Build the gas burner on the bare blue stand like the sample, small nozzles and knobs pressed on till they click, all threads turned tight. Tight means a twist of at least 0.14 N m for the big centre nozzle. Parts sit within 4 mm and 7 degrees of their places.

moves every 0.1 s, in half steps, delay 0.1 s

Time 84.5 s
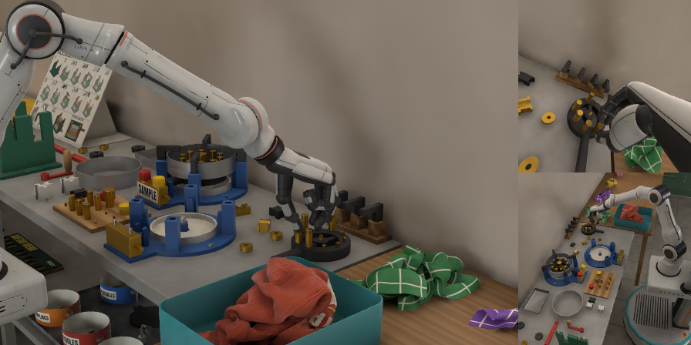C518 R519651643507600506592492537021t521545676i533588678m509588677r486558591l469557582e392541609

R407478538498512501500r500499502l501499501
R406494540498512501500l501499501
R412498535498510501500r500499501
R420500532500510503500
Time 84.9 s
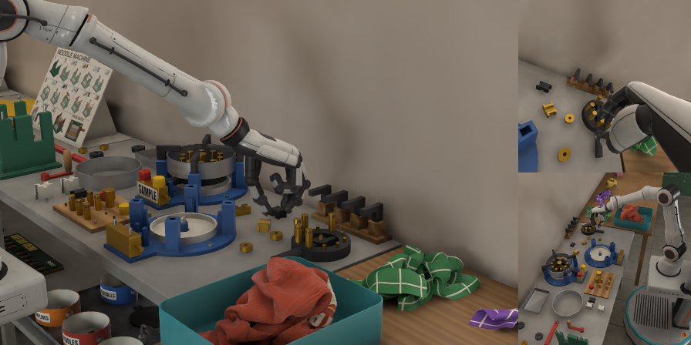C518 R500647651508600505595491529023t521544676i533589678m509589677r486557593l470556584e376534610

R421500531500510503500
R424500531500510503500
R423500532498510504500
R417500534498510504500
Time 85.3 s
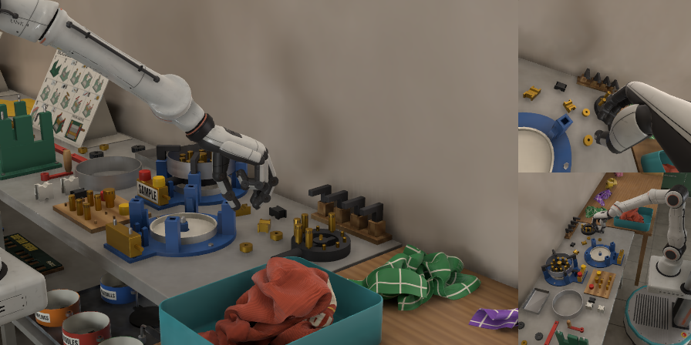C518 R484646657508600505597492521023t521544676i533589678m509589677r486557593l470556584e364532609

R408500540500512503500
R404500541498512501500
R399500541498512501500
R395500542500512503500
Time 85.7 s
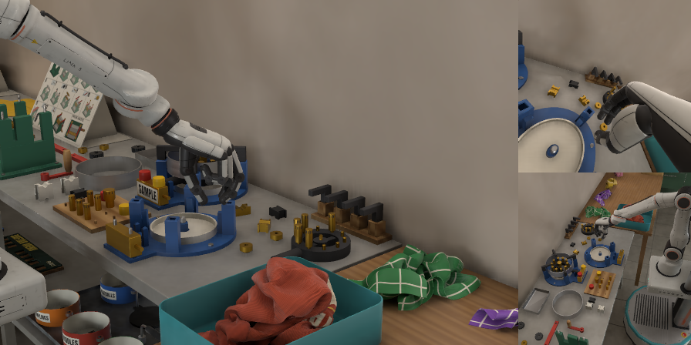C518 R464646665508600503599492512023t521544676i533589678m509589677r486557593l470556584e352530604

R395502542499512506500
R396502544499514506500
R396502544499514506500
R393502543499512506500
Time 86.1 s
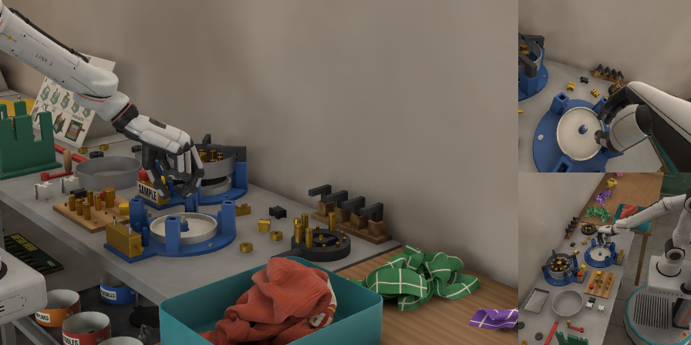C518 R442645674508600502600492502023t521544676i533589678m509589677r486557593l470556584e347530599

R395502542499512506500
R395502542499512506500
R395504542500512507500
R398510543499512508500
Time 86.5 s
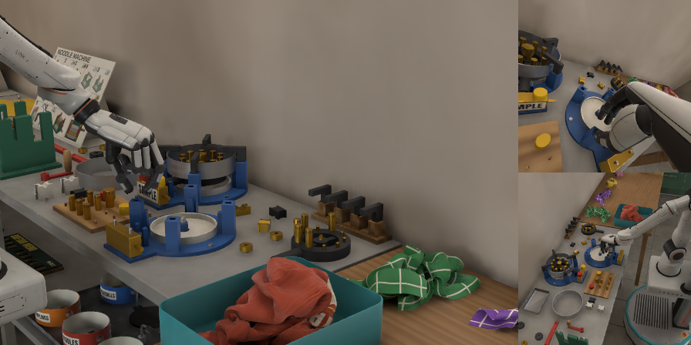C518 R420645683509600501599491492023t521544676i533589678m509589677r486557593l470556584e348530598

R398514543497512507500
R398520540497512507500
R400524539500512507500
R427528529499510506500
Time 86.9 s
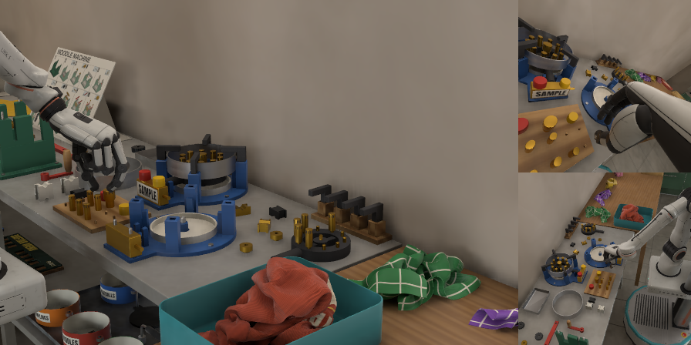C518 R398648692508600500598492482023t521544676i533589678m509589677r486557594l470556584e350530608

R460530516
R485524506
R494514499
R499506498501500504500
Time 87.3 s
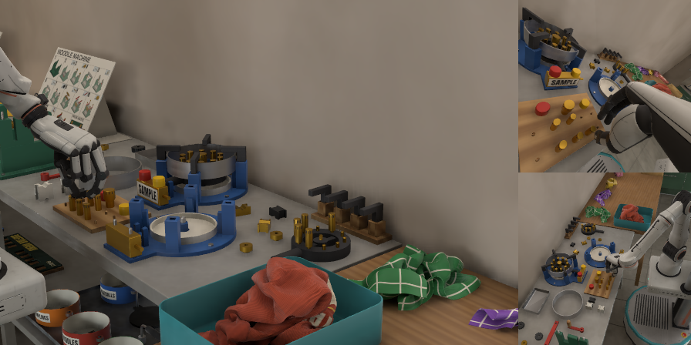C518 R390653695507600499597493479023t521544676i533589678m509589677r486557594l470556584e350531614

hold
hold
R500498497
hold
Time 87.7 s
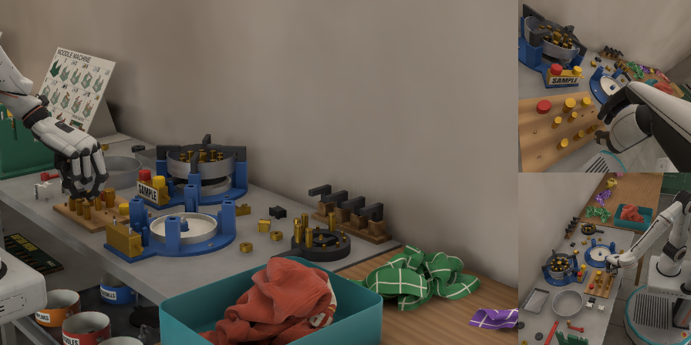C518 R390654695505600499598495479023t521544676i533589678m509589677r486557594l470556584e350531614

hold
R502500496
hold
R503498498
R502498499
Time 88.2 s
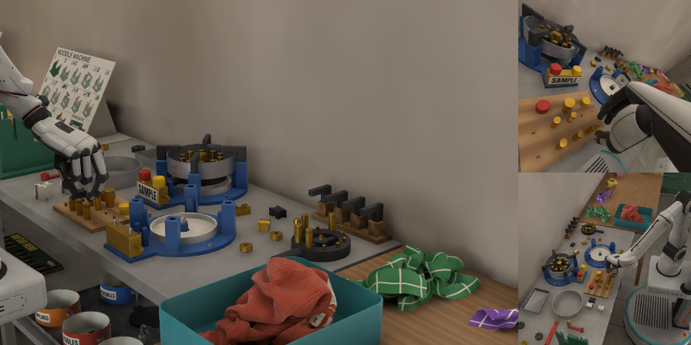C518 R391654695505600499598495479023t521544676i533589678m509589677r486557594l470556584e350531613

hold
R501506502
R503522508
R505536511
R503540508
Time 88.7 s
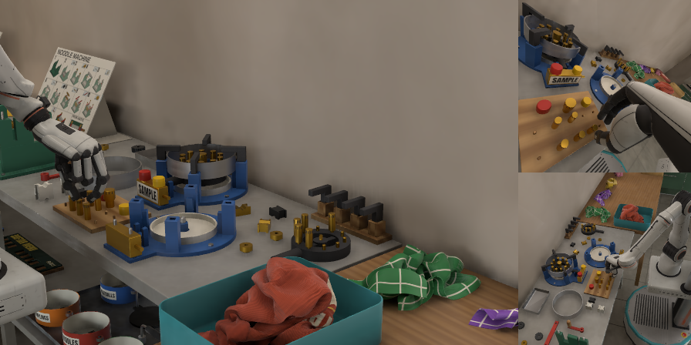C518 R391657696505600499598495479023t521544676i533589678m509589677r486557594l470556584e351532618

R501532502
R500514497
R500502497
hold
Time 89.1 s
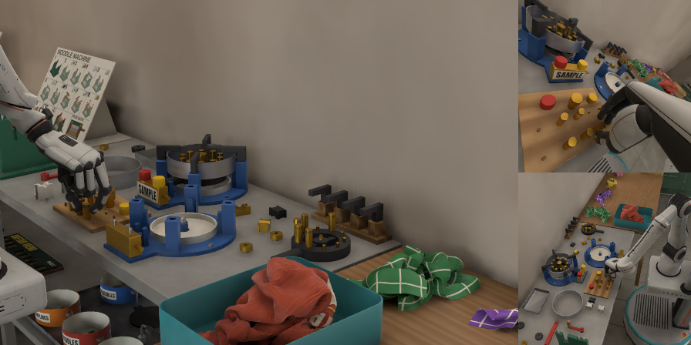C518 R391663697505600499598495479023t521544676i533589678m509589677r486557594l470556584e351532621

Rt501504500i500496500m500496500
hold
Rt500504500i500495500m500496500
Rt500504500i500496500m500496500
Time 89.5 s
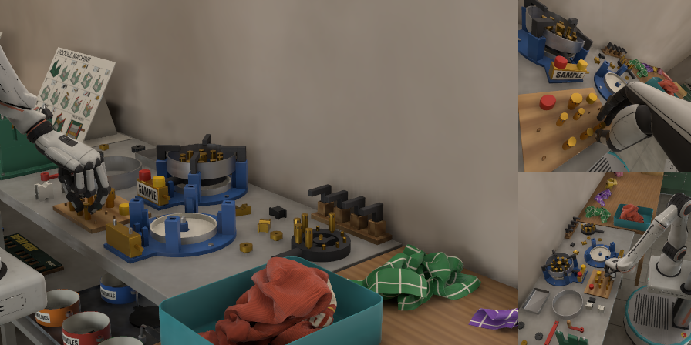C518 R391663697505600499598495479016t521548676i533586678m509585678r486557594l470556584e351532621

Ri500495500m500496500
Rt500504500i500495500m500496500
Rt500501500i500495500m500496500
Rt500499500i500500499m500495500
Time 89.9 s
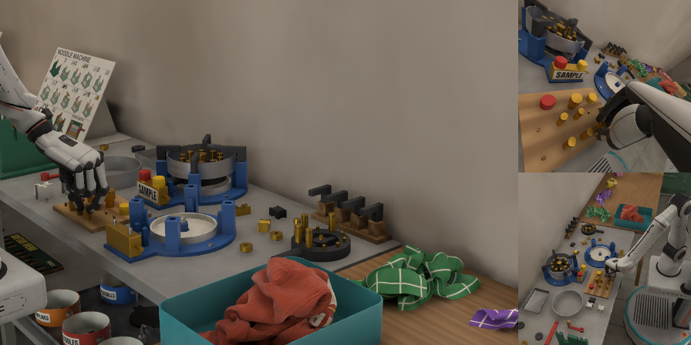C518 R391663697505600499598495479008t521551677i534580679m509580678r486557594l470556584e351532621

Rt500503499i500498499m499500500
Rt501511497i499496499m499498499r500500498l500500498
Rt501515496i499494499m499497498r500500496l500500496
Rt501512497i498493498m500495498r500500496l501501496
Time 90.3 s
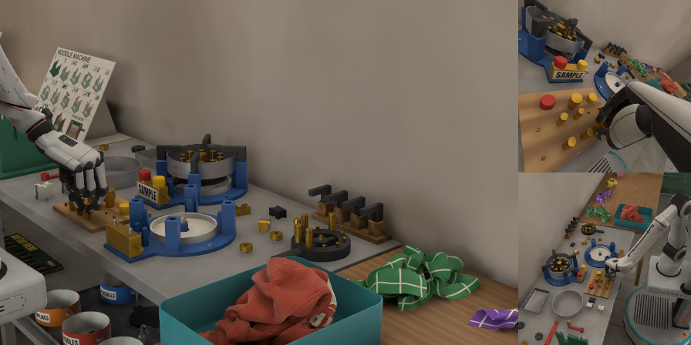C518 R391663697505600499598495479005t521553676i534580678m508579678r486557591l470556582e351532621

Rt501511497i498492497m500494497r500500496l501501496
Rr500500496l501501497
Rt502512496r500501496l500501497
Rr500501496l500501497
